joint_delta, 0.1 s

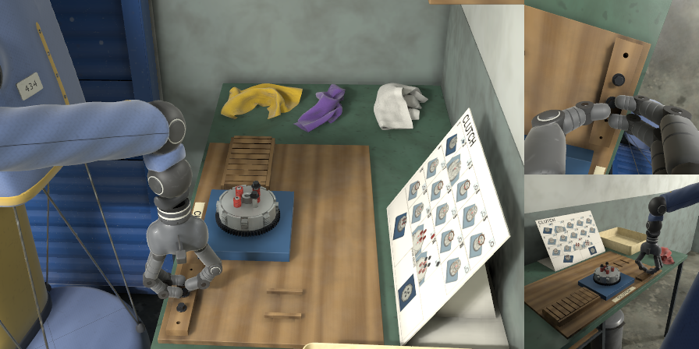R joints 124 54 -130 128 -69 7 -45, 597 -338 833, 1 0 -100, -92 -39 -1, 1, tips 0 -13 158, 15 14 160, -15 6 157. Torso joints 557. Base. Camera 1049 -1318 1805, -23 80 -56, 96 26 -3

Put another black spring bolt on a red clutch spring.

R515503508502487517500499t500505497i500495497m500500500 B500500500
